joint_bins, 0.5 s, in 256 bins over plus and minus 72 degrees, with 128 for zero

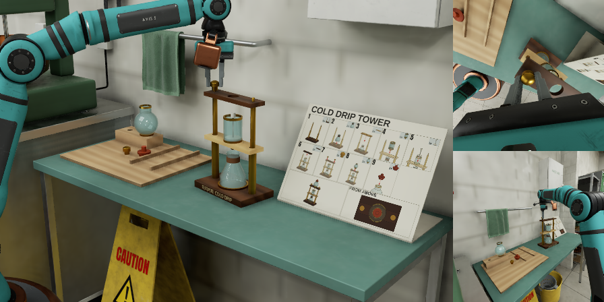R joints 19 14 68 0 98 110, 747 -240 1105, 0 0 -100, 78 -63 0, 26. Camera -262 -1679 1466, 56 77 -31, 81 -59 0

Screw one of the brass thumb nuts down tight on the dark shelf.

128 128 128 127 128 207 0
